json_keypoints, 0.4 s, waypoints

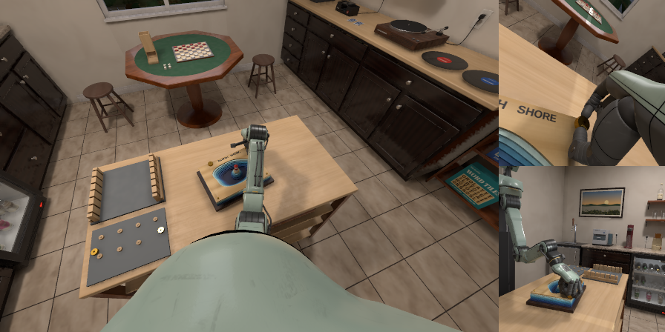R 753 -98 62, 5 -3 -100, 100 4 5, 8, tips 23 37 128, 24 75 130, 8 54 76, -14 51 68. Base. Camera 103 -11 796, 59 -9 -81, -15 -99 0
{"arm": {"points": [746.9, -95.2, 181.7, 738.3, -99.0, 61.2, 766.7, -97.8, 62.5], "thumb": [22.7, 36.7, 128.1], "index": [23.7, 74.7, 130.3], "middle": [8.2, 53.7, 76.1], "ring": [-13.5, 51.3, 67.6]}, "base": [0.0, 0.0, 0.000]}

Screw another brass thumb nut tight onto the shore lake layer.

{"arm": {"points": [742.6, -100.9, 180.5, 741.8, -93.0, 60.3, 759.5, -102.4, 61.2], "thumb": [23.3, 42.9, 125.6], "index": [24.9, 67.6, 127.3], "middle": [8.2, 53.2, 76.4], "ring": [-13.5, 51.3, 67.5]}}
